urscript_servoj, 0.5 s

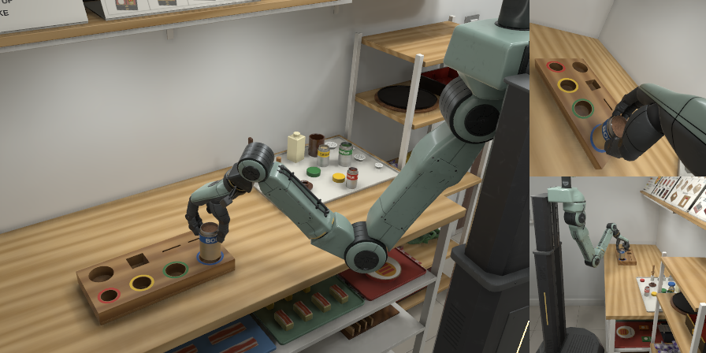R joints -63 21 116 -18 -102 21, 372 482 128, 1 1 -100, 83 55 1, 46, tips 20 22 149, 31 87 150, 8 88 150, -14 52 67. Torso joints 638. Base. Camera -670 796 928, 79 -35 -51, -40 -92 2
servoj([-1.1050, 0.3637, 2.0192, -0.3122, -1.7845, 0.3581])
rq_move(153)
set_thumb([0.020, 0.022, 0.149])
set_index([0.031, 0.087, 0.150])
set_middle([0.008, 0.088, 0.150])
set_ring([-0.014, 0.052, 0.067])
set_torso([0.638])
set_base([0.000, 0.000, 0.0000])

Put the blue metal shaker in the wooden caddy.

servoj([-1.1013, 0.3440, 1.9724, -0.3247, -1.7262, 0.3587])
rq_move(185)
set_thumb([0.021, 0.042, 0.145])
set_index([0.030, 0.078, 0.148])
set_middle([0.008, 0.079, 0.147])
set_base([0.000, 0.000, 0.0002])
